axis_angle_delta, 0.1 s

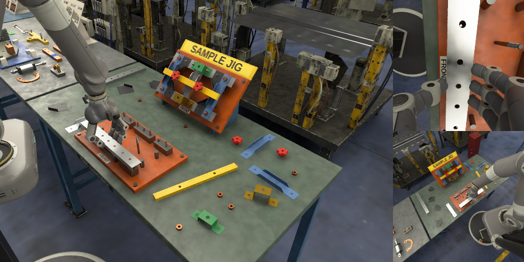R 387 171 93, 4 1 -100, 94 34 4, 34, tips 0 -30 175, 30 28 178, 0 28 178, -30 28 178. Base. Camera 300 -781 812, 34 72 -60, 91 -42 1

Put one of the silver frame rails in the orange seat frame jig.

position: 0.0 0.0 0.1; rotation: 0.09 -0.01 1.00 0.4; gripper: 1.9; thumb: 0.0 2.3 -0.9; index: 0.0 -1.4 -0.4; middle: 0.0 -1.4 -0.4; ring: 0.0 -1.4 -0.4
base: 0.0 0.0 0.0
